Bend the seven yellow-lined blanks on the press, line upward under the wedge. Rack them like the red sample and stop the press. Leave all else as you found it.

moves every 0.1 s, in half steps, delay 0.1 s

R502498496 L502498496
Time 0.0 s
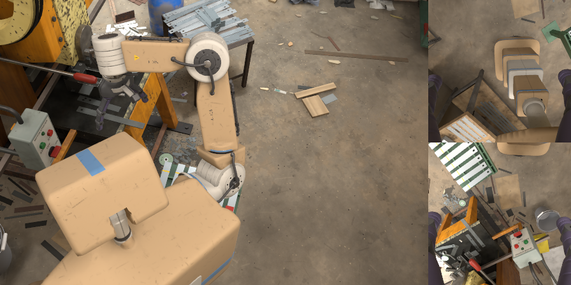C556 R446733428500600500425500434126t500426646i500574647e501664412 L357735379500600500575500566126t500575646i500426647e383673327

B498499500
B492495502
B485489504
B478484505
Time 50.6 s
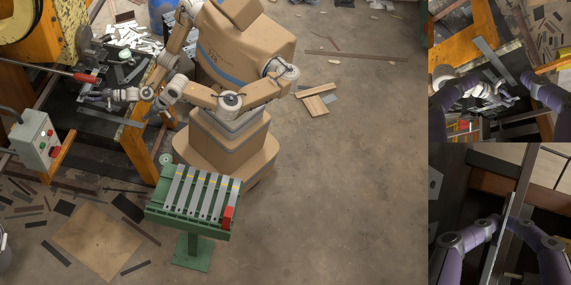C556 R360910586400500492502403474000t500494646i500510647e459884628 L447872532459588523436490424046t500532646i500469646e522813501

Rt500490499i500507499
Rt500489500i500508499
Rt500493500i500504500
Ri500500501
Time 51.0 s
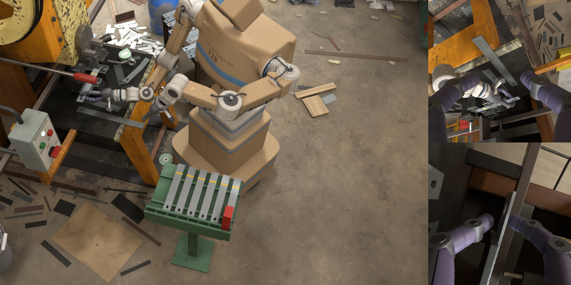C556 R360910586400500492502403474017t500484646i500517646e459884628 L447872532459588523436491424046t500532646i500469646e522813501

R500504498
R504504496i500498500
R517502493
R533498487
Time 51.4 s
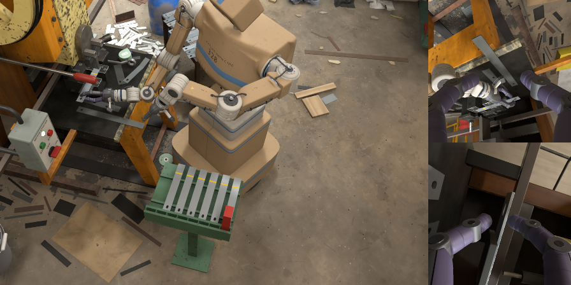C556 R360910586400500492502403474017t500483646i500517647e459884628 L447872532459588523436491424046t500532646i500469646e522813501

R549486482504498502500
R554470478506496506500
R556450475511494509500
R552430474515492513500e514508527
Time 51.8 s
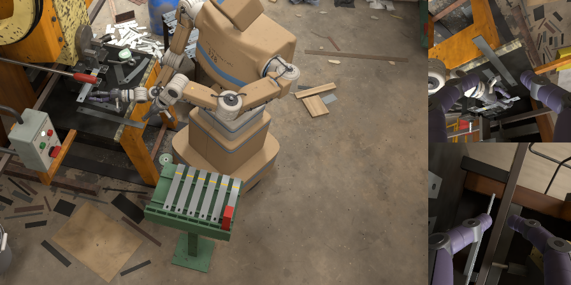C556 R372904582401498490505404471016t500483646i500516647e465887631 L447872532459588523436491424046t500532646i500469646e522813501

R542414475519490517500e498502528
R534404475522488518500e490500527
R528398476522488520500e484498523
R524398476522488520500
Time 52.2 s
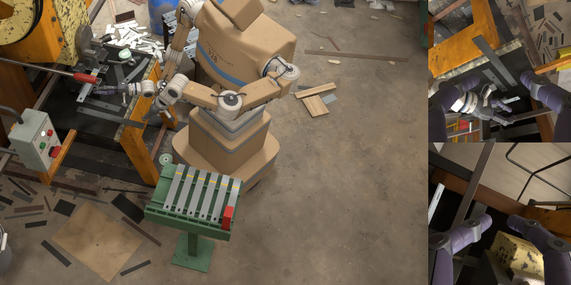C556 R380887577402490483516410460016t500483646i500516647e465888639 L447872532459588523436491424046t500532646i500469646e522813501

R524394476524488520500
R524394478524488520500
R524394478522486520500
R524394476522486520500
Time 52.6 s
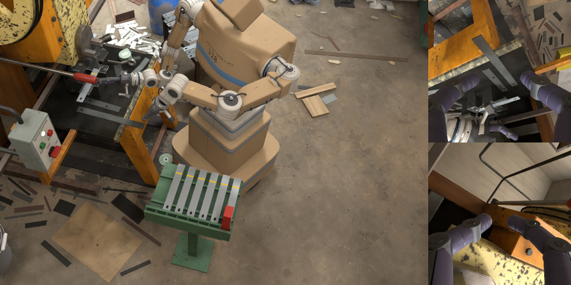C556 R387862571407480470533422447016t500483646i500516647e460886643 L447872532459588523436491424046t500532646i500469646e522813501

R522396474524488520500e467484485
R518398472524488520500e462482477
R511402467524486522500
R503410460526484522500
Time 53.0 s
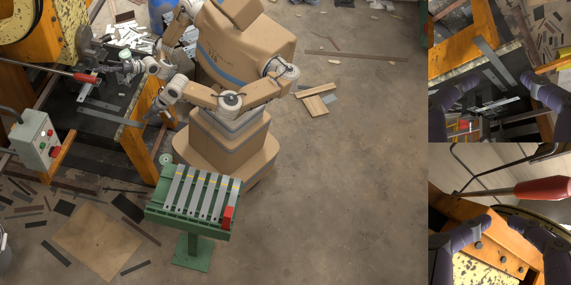C556 R392839565413474458548438438016t500483646i500516647e452883643 L447872532459588523436491424046t500532646i500469646e522813501

R490422451528484522500
R477440444526486522500
R467456442524486520500
R464474449519488515500
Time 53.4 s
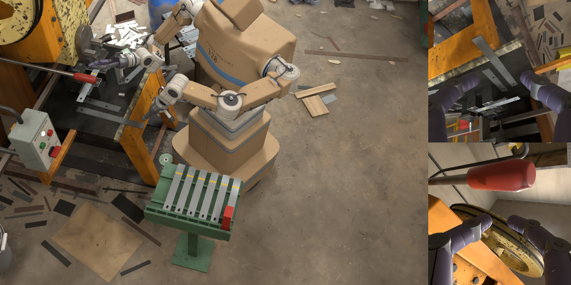C556 R391823554423470444563459434016t500483646i500516647e440875640 L447872532459588523436490424046t500532646i500469646e522813501

R469488462515490511500
R476498476509494507500
R485502487504496502500
R492504495502498500500
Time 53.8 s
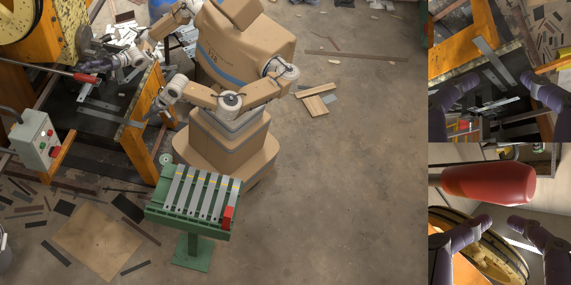C556 R386819546428470437569470434016t500483646i500516647e432868641 L447872532459588523436490424046t500532646i500469646e522813501

R494504498
hold
hold
hold
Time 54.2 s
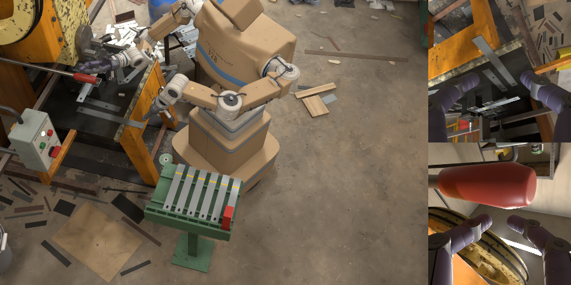C556 R386819546428470437570471435016t500483646i500516647e431867641 L447872532459588523436491424046t500532646i500469646e522813501

hold
R494504502
hold
hold
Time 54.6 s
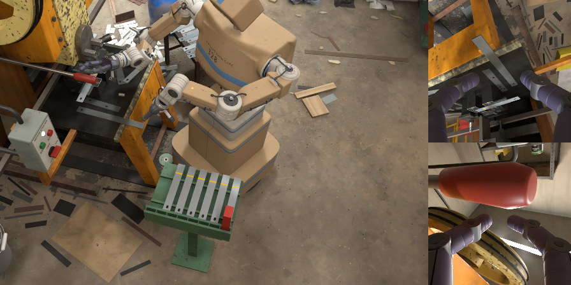C556 R386819546428470437570471435016t500483646i500516647e431867641 L447872532459588523436491424046t500532646i500469646e522813501

hold
hold
hold
R494510500t500494500i500506500
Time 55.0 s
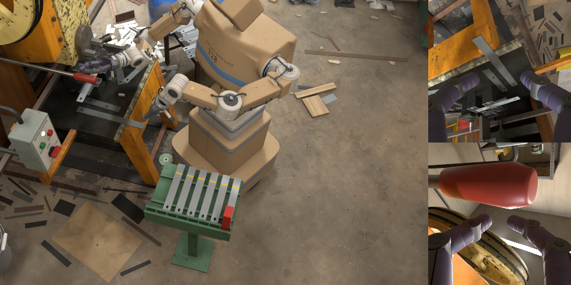C556 R385819546428470437570471435016t500483646i500516647e431867641 L447872532459588523436491424046t500532646i500469646e522813501

R494518500t500490500i500510500
R494532500
R494542500
R492556501e514514499
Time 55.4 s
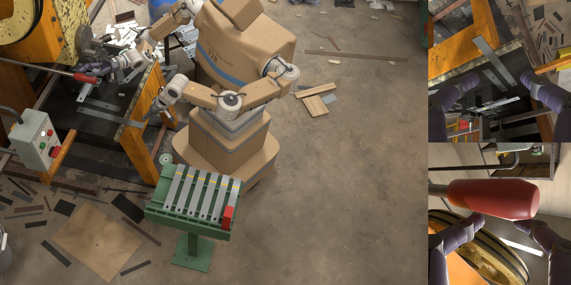C556 R385824546428470437570471435034t500474646i500525647e432868642 L447872532459588523436491424046t500532646i500469646e522813501

R492566501
R492568501
R492560501t500498501
R494546498
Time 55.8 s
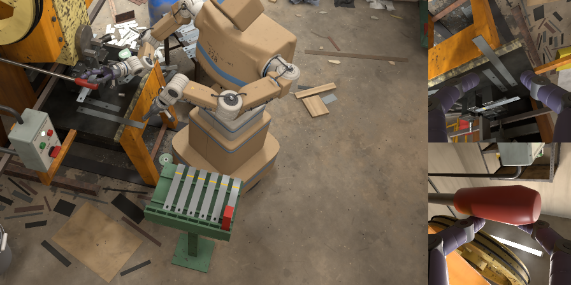C556 R385834546429469437570471435034t500476645i500526647e435871645 L447872532459588523436490424046t500532646i500469646e522813501

R494532498t500496501
R496514498
R496496498t500495501
R498472498
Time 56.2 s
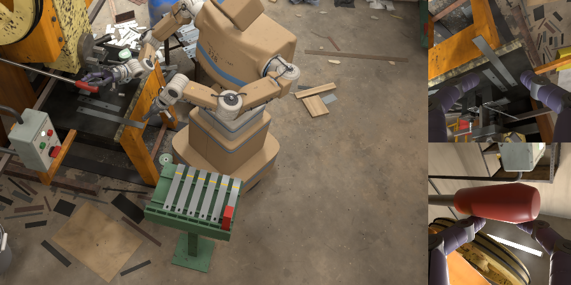C556 R385837546429469437570471435034t500476646i500526647e436872645 L447872532459588523436490424046t500532646i500469646e522813501

R500452500500500496500
R509446511498502494500t500495501
R520448526491506491500t500495501
R534472545485510485500
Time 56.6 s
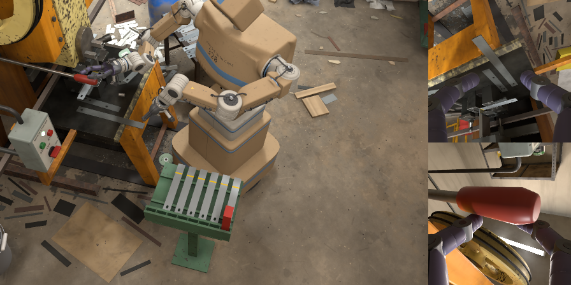C556 R386826548427470438568469434038t500472647i500526647e434870644 L446872532459588523436491424046t500532646i500469646e522813501

R537500559480512481500t500501500
R527536562476516478500t500503499e568550469
R513566557474518478500e574548474
R498590546474520476500e577544484
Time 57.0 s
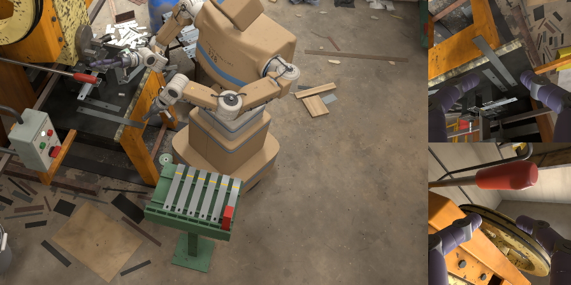C556 R393826558420472447559453434038t500471647i500526647e442877641 L447872532459588523436490424046t500532646i500469646e522813501

R485604537474520476500t500501500e585542485
R476612530474518478500e577536488
R472612524476516480500
R470614522476516478500
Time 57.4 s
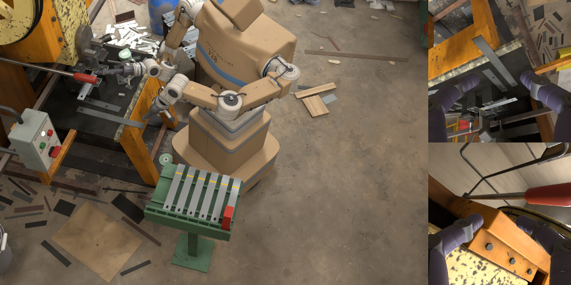C556 R391850568409479465539431439036t500473646i500526647e457885642 L447872532459588523436490424046t500532646i500469646e522813501

R470610522478516478500
R470610524478518478500
R472610524478516478500
R472610522476516478500
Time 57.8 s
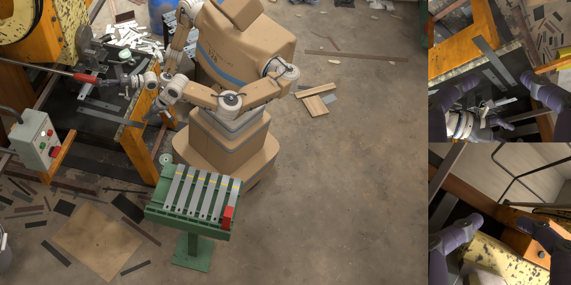C556 R385872573403488479521417448036t500473646i500526647e465888639 L447872532459588523436490424046t500532646i500469646e522813501

R470610522476516478500
R466608523478514478500
R460602523480514480500
R454590524485512483500e490492471
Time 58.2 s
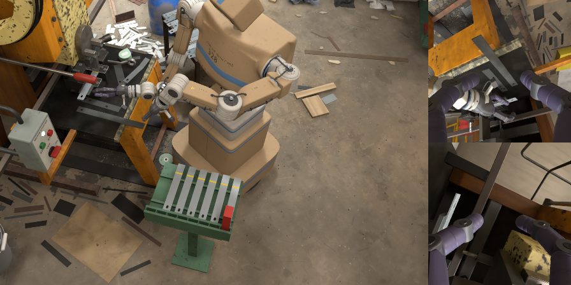C556 R379895579400501491503408462036t500473646i500526647e470889634 L447872532459588523436490424046t500532646i500469646e522813501

R453572520489508487500e478490478
R461548517493504491500
R473526510496502494500
R484512505
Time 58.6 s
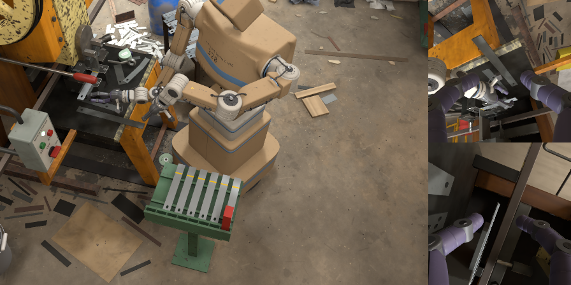C556 R370908583400507496494405469036t500473646i500526647e466887629 L446872532459588523436490424046t500532646i500469646e522813501

hold
hold
hold
hold
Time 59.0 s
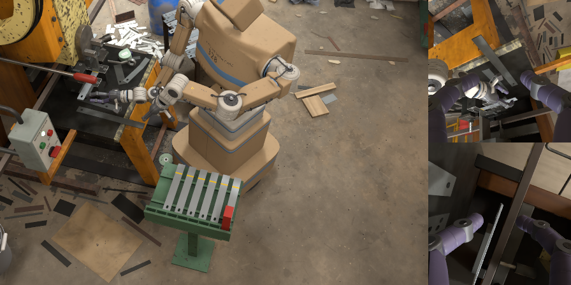C556 R369908583400508496493405470036t500473646i500526647e465886629 L447872532459588523436490424046t500532646i500469646e522813501

hold
R498504498
hold
R500504498
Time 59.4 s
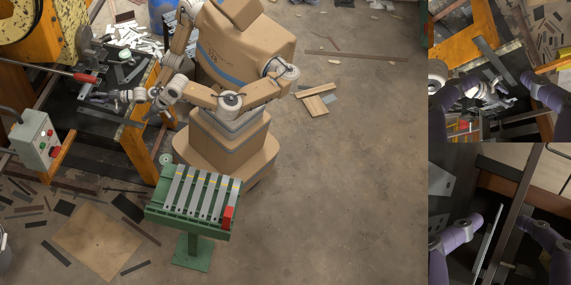C556 R369908583400508496493405470036t500473646i500526647e465886629 L447872532459588523436491424046t500532646i500469646e522813501

hold
hold
hold
hold
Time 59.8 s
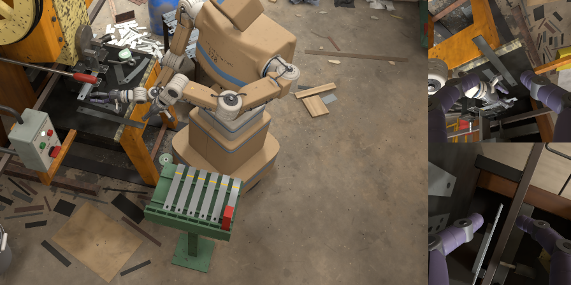C556 R370908583400508496493405470036t500473646i500526647e465887629 L447872532459588523436491424046t500532646i500469646e522813501

hold
R486506503502502500500t500505500i500495500
R474506506
R465506509502502500500t500505500i500495500
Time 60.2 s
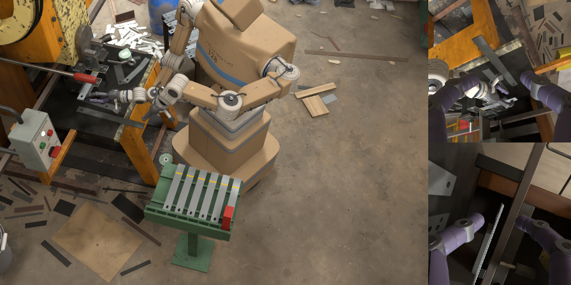C556 R368909583400508497493405469032t500476646i500524647e465886628 L447872532459588523436490424046t500532646i500469646e522813501

R461506511502502498500t500505500i500495500
R463506509t500505500i500495500
R468504507t500505500i500495500
R478504504500500500500t500505500i500495500
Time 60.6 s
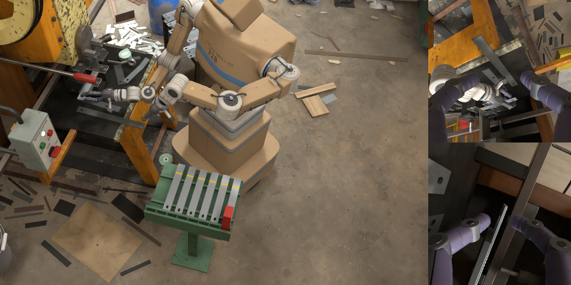C556 R361909585400509498492405468019t500482646i500518647e461885627 L447872532459588523436490424046t500532646i500469646e522813501

R486504503t500505500i500495500
R492504501t500505500i500495500
Rt500505500i500495500
Rt500505500i500495500
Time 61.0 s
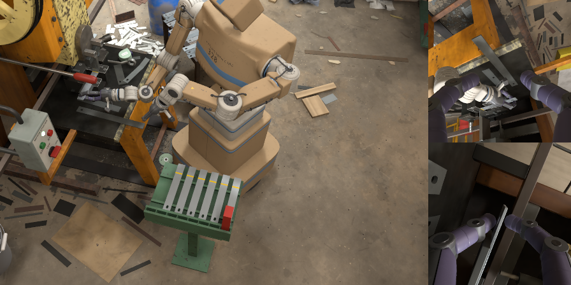C556 R359909586400508498492405468008t500488646i500513647e459884626 L447872532459588523436491424046t500532646i500469646e522813501

Rt500505500i500495500
Rt500500499i500494500
Rt500505498i500492497
Rt500517491i500477487
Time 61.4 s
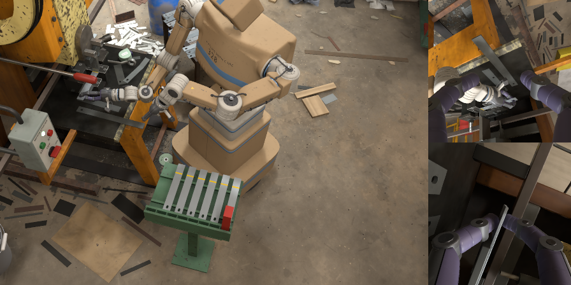C556 R359909586400509498492405468002t500490646i500508648e459884626 L447872532459588523436491424046t500532646i500469646e522813501

Rt500528484i500465475
Rt500530481i500462471
Ri500462471
hold
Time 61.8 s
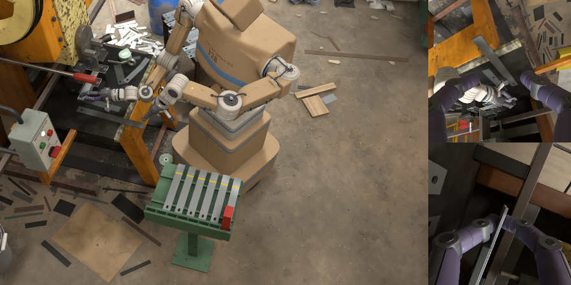C556 R359909586400509498492405469000t500493646i500506646e459884626 L447872532459588523436491424046t500532646i500469646e522813501

R498504498504500500500 Lt500495500i500505500
R500502498512500497500
R506500496516502495500 Lt500499500i500501500
R512500495 Lt500494499i500509498
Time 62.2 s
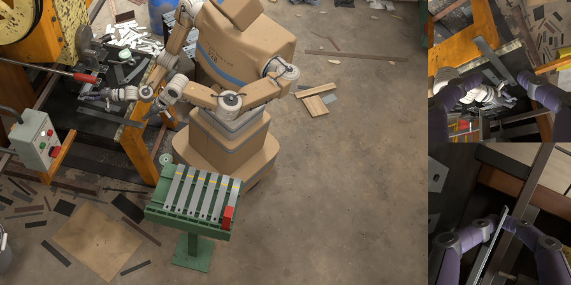C556 R359909586400510499491407464000t500493646i500506646e459884626 L447872532459588523436491424038t500528646i500473646e522813501

R523500492504502500500 Lt500499500i500501500
R541498489502504500500 Lt500494499i500508498
R561496483 Lt500501501i500497501
R580494478502502500500
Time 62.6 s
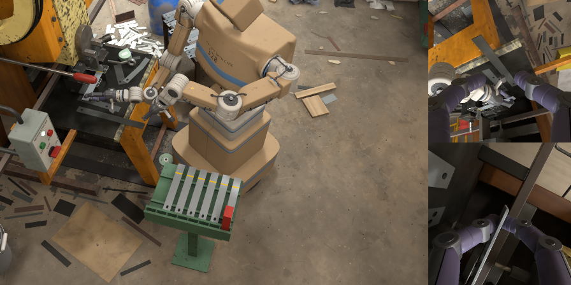C556 R367908584401511501490408462000t500493646i500506646e462885626 L447872532459588523436491424029t500524645i500478645e522813501

R588494471506498502500
R585494465510492503500
R573494460514484505500
R559496459517476507500
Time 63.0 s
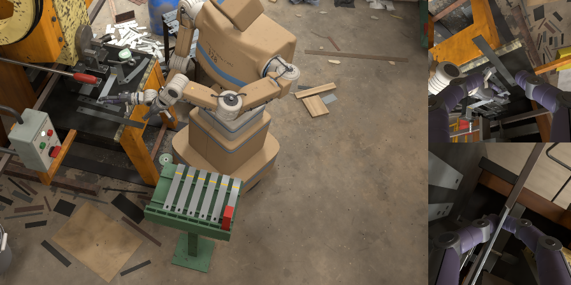C556 R385906577400510498492410457000t500493646i500507646e473888626 L447872532459588523436491424035t500526646i500474647e522813501

R547496458521470508500 L496500498
R537496459521468508500 L495498492498502502500
R535496457521466506500 L499492482494506506500
R533498457523466506500 L502484470493510513500
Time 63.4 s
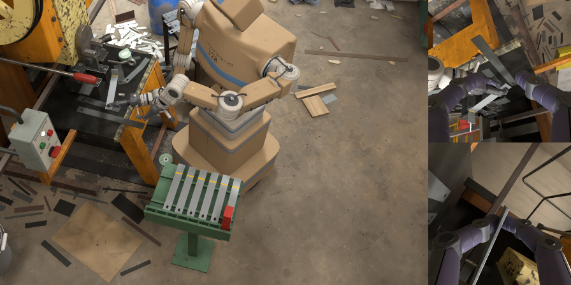C556 R395904568403506478507417445000t500493646i500507646e476889633 L447872531458588523436489424035t500526646i500474647e523813501

R533496457523466508500 L503476458491514519500
R533496457521466508500 L504470448488520523500
R531496459521466506500 L505464439484522525500
R531496459523466506500 L507462435484522527500
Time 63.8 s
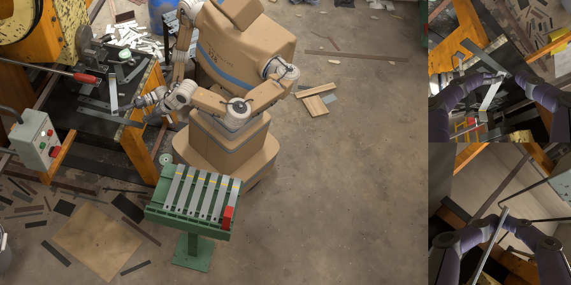C556 R403903558411506455526427437000t500493646i500507646e473890641 L448865522448583522430473434035t500526646i500474647e530812492

R531496457521466506500 L507464437484522527500
R533494455521466508500 L507464437484524527500
R533494455521466508500 L507462435484524527500
R532492453519466509500 L507462435486522527500
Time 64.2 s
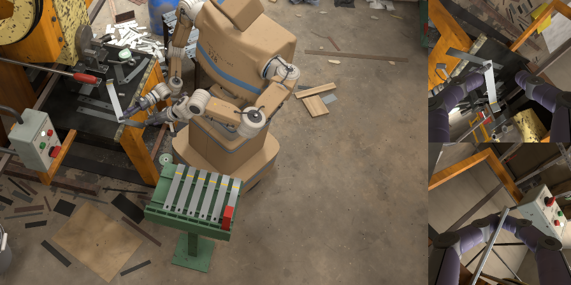C556 R411901548424510436546439435000t500493646i500507646e466888647 L450857508436573522428452451035t500526646i500474647e542812482

R534492449519464509500 L507462435486522529500
R534490447517464511500 L507464435484522529500
R536488443515464511500 L507464435484524527500
R537486439513464511500 L507464433484524527500
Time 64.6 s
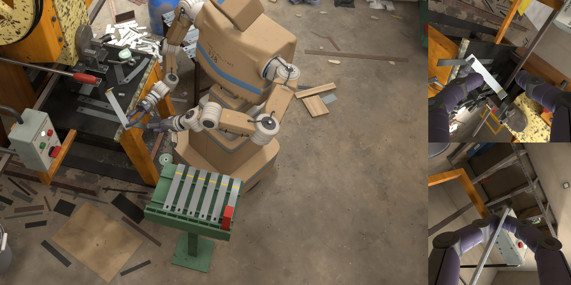C556 R419899537441515421565451442000t500493646i500507646e458886649 L452848495425561526433432469035t500526646i500474647e554813476

R537484435513464511500 L507462433484522529500
R537484435511464513500 L507464437484522527500
R539480431509462513500 L505468441486520525500
R540480427507462513500 L502472450488518523500
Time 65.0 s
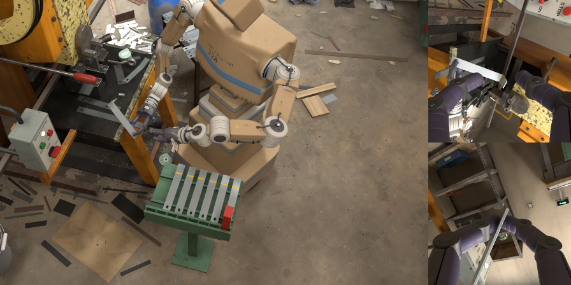C556 R429895523462518409582462458000t500493645i500507646e450882645 L454839481419549533445417488035t500526646i500474647e561813473

R540480425505462514500 L501480462491514517500
R540478423505462514500 L500486474495508510500
R542474418503462514500 L499494486496504506500
R542474418503462514500 L498500494
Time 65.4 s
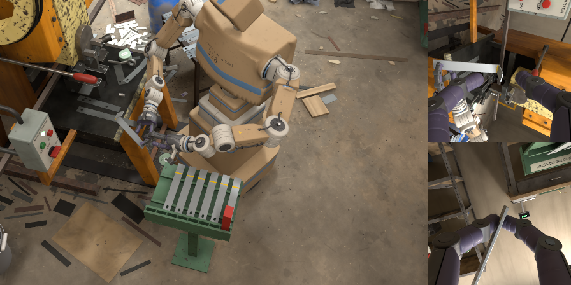C556 R438891506486519403594472481000t500493645i500507646e443877634 L455835474417542537454411497035t500526646i500474647e562812473

R542474420503462514500
R542472418503462514500
R538476425503466514500
R533478435503472512500
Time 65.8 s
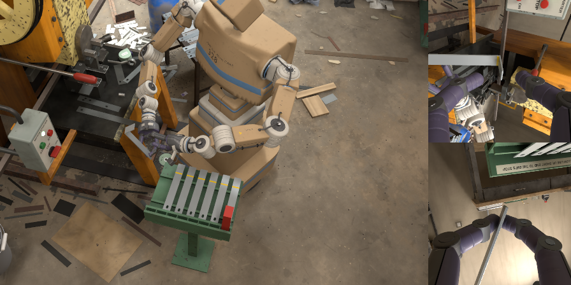C556 R448885489510521403598482506000t500493645i500507646e439868618 L455835473417541537455411498035t500526646i500474647e562812473

R524484452503478508500
R514490471500486504500
R507494483500492502500
hold
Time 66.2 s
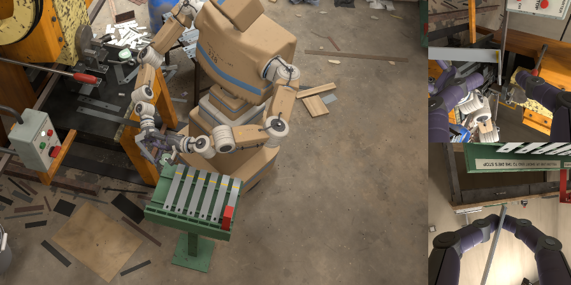C556 R453882481522522405597487520000t500494645i500507646e440860605 L455835473417541537455411498035t500526646i500474647e562812473

hold
hold
hold
hold
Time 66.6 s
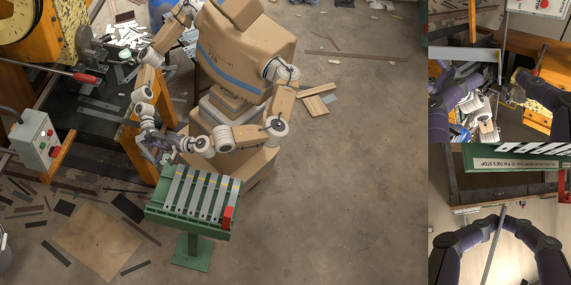C556 R454882480523523405597487521000t500494645i500507646e440859603 L455835474417541537455411498035t500526646i500474647e562812473

hold
hold
hold
hold
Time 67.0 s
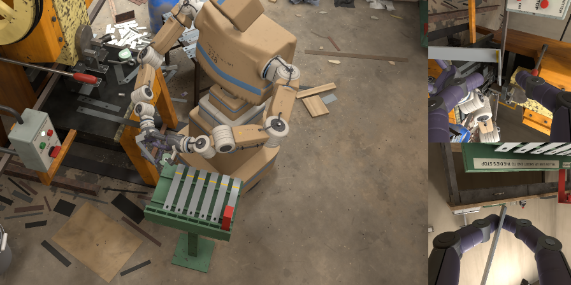C556 R454882480523523405597487521000t500494645i500507646e440859603 L455835474417541537455411498035t500526646i500474647e562812473

hold
hold
L487508507500502502500t500494500i500505500
L475514514500502504500
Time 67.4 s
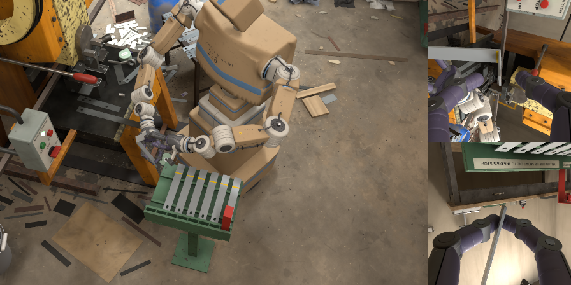C556 R454882480523523405597487521000t500494645i500507646e440859603 L455835474417541537455411498035t500526646i500474647e562812473

L466520521500502504500t500494500i500505500
L462522525500502504500t500494500i500505500
L464520521500502504500t500494500i500505500
L469516515t500494500i500505500
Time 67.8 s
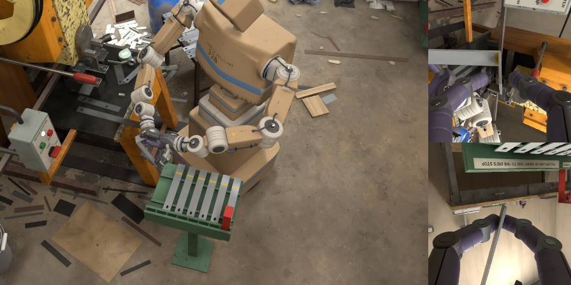C556 R454882480523523405597487521000t500494645i500507646e440859603 L448838478416539539458409499020t500517646i500480647e557815474

L477512510t500494500i500505500
L484508505t500494500i500505500
Lt500494500i500505500
L494504500t500494500i500505500
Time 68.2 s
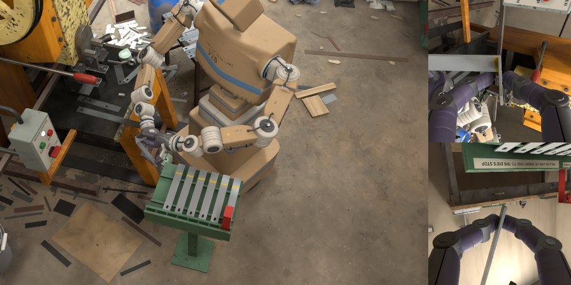C556 R454882480523523405597487521000t500494645i500507646e440859603 L445840480416538539458409499007t500510647i500486647e554816476

L496504500t500499499i500505500
Li500505500
Li500505500
Lt500499500i500503500
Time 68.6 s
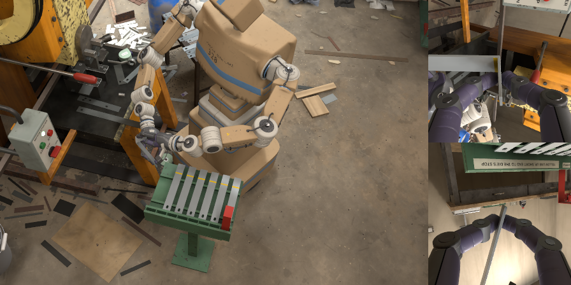C556 R454882480523523405597487521000t500494645i500507646e440859603 L444840480416538539458409499001t500509646i500491647e553816476

Lt500487494i500515492
Lt500476487i500529481
Lt500470480i500538470
Lt500471481i500537471
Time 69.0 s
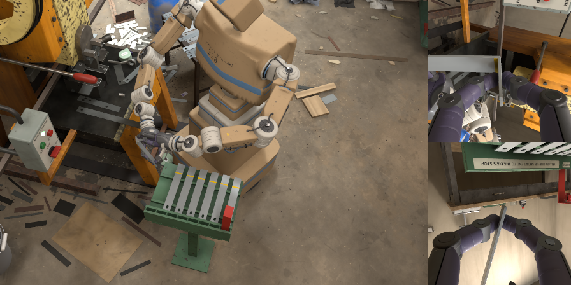C556 R454882480523523405597487521000t500494645i500507646e440859603 L444840480416538539458409499000t500507646i500494646e553816476

Li500537472
hold
hold
hold
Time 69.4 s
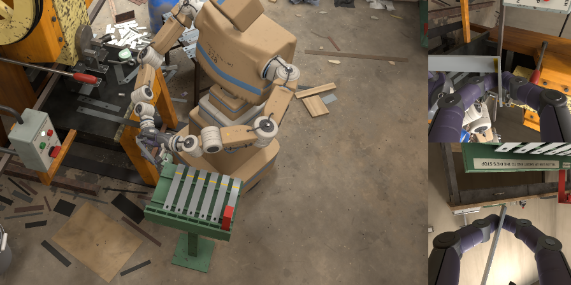C556 R454882480523523405597487521000t500494645i500507646e440859603 L445840480416538539458409499000t500507645i500494645e553816476

hold
hold
hold
hold
